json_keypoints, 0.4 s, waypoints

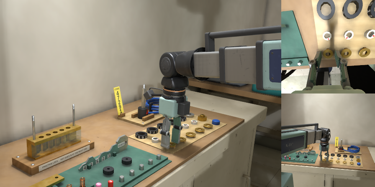R 625 -194 25, 0 0 -100, -5 -100 0, 40. Base. Camera 159 579 412, 58 -77 -27, -79 -61 4
{"arm": {"points": [624.9, -193.9, 144.7, 626.5, -163.7, 24.7, 623.7, -223.9, 24.7]}, "base": [0.0, 0.0, 0.000]}

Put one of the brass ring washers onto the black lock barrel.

{"arm": {"points": [624.9, -193.8, 144.9, 626.1, -172.2, 24.9, 624.1, -215.4, 24.9]}, "base": [0.5, 0.0, 0.000]}
